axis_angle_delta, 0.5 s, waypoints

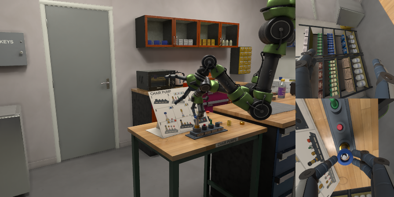R 513 85 145, 0 0 -100, -84 54 0, 31, tips 0 -25 145, 12 24 146, -12 23 146. L 527 412 367, 87 36 -34, -31 -14 -94, 126, tips 0 75 145, 12 -74 147, -12 -74 147. Base. Camera -13 1423 537, 56 -81 -19, -82 -57 -2

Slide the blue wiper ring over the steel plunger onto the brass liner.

right position: 0.0 0.0 -1.6; gripper: 1.6; thumb: 0.0 0.4 -0.1; index: 0.0 -0.3 -0.1; middle: 0.0 -0.3 -0.1
left position: 0.0 0.0 0.0
base: 0.0 0.0 0.0
